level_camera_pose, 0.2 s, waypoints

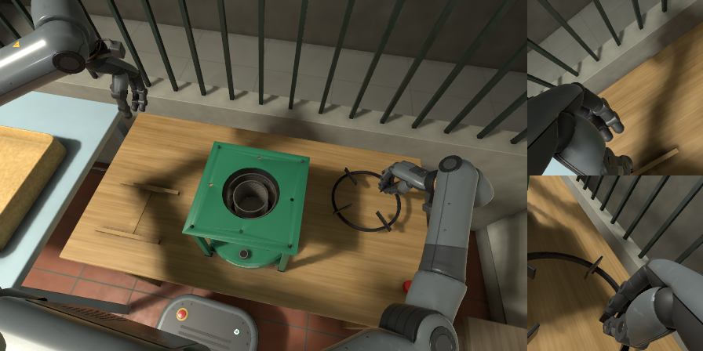R 369 716 363, -16 99 3, -47 -10 88, 0, tips 17 40 123, 24 55 125, 6 54 124, -13 53 120. L -304 491 456, -2 90 -43, -16 -42 -89, 29, tips 17 -24 124, 26 -69 125, 6 -69 125, -13 -40 66. Base. Camera 1520, 1 87 49, 100 -1 0
R592679341484599503453490588000t500500500i500500500m500500500r500500500 L424623364498590457484458411029t500500500i500500500m500500500r500500500 B500500500

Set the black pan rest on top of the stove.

R592678341484599503453490588000t504528486i498481491m500493497r500499500 Lt500500501
